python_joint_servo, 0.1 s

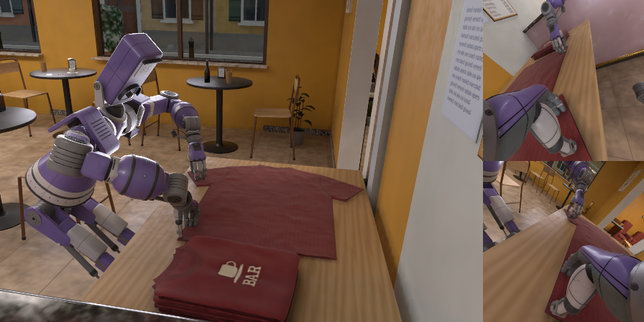R joints -23 117 39 102 140 -52 -81, 463 -250 18, 0 0 -100, 1 100 0, 60, tips 15 10 124, 21 84 126, 4 84 125, -12 85 122. L joints 104 86 -82 140 82 -46 -5, 370 186 18, 0 0 -100, -52 85 0, 60, tips 15 -10 124, 21 -84 126, 4 -84 125, -12 -85 122. Torso joints 279. Base. Camera 831 -1323 698, -16 92 -36, 98 18 3
right.servo_j([-0.401, 2.034, 0.673, 1.784, 2.446, -0.909, -1.407])
right.gripper.move(0.060)
right.move_thumb(0.015, 0.010, 0.124)
right.move_index(0.021, 0.084, 0.126)
right.move_middle(0.004, 0.084, 0.125)
right.move_ring(-0.012, 0.085, 0.122)
left.servo_j([1.824, 1.494, -1.424, 2.449, 1.433, -0.805, -0.080])
left.gripper.move(0.060)
left.move_thumb(0.015, -0.010, 0.124)
left.move_index(0.021, -0.084, 0.126)
left.move_middle(0.004, -0.084, 0.125)
left.move_ring(-0.012, -0.085, 0.122)
torso.move(0.279)
base.move(0.000, 0.000, 0.000)

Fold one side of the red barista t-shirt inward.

right.servo_j([-0.406, 2.034, 0.674, 1.783, 2.447, -0.906, -1.410])
right.move_thumb(0.015, 0.009, 0.124)
right.move_index(0.021, 0.085, 0.126)
left.servo_j([1.820, 1.493, -1.426, 2.448, 1.427, -0.802, -0.079])
left.move_thumb(0.015, -0.009, 0.124)
left.move_middle(0.004, -0.085, 0.125)
